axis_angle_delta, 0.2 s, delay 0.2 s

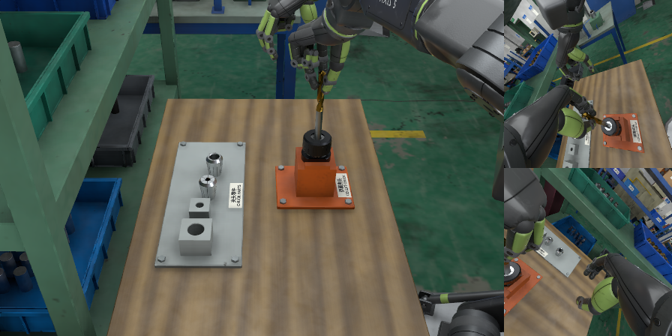R 498 14 211, 0 0 -100, 86 51 0, 44, tips 15 17 124, 23 76 125, 7 76 125, -10 40 66, -21 39 59. L 397 131 224, 0 -1 -100, -77 64 0, 3, tips 15 -36 124, 24 -54 126, 6 -56 125, -10 -42 58, -21 -40 53. Base. Camera 191 888 655, 32 -72 -62, -92 -40 0

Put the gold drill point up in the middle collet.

right position: 0.0 0.0 0.0; gripper: 4.4; thumb: 0.0 0.0 0.0; middle: 0.0 0.0 0.0; ring: 0.0 0.0 0.0; little: 0.0 0.0 -0.1
left position: -0.1 0.3 -1.0; gripper: 0.1; thumb: 0.1 -0.6 -0.2; index: -0.1 0.2 -0.1; middle: 0.0 0.2 -0.1; ring: 0.0 0.0 0.0; little: 0.1 0.1 0.1
base: 0.0 0.0 0.0
